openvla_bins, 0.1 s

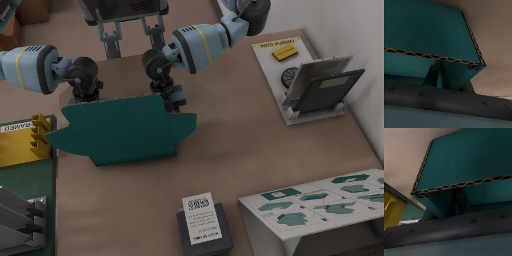R -304 22 879, -6 81 58, 99 -3 14, 30. L -58 -12 899, 20 77 61, 97 -24 0, 30. Base. Camera 799, 0 -50 -87

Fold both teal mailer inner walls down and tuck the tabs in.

129 117 117 135 130 123 70 126 118 117 134 124 132 70 128 128 128
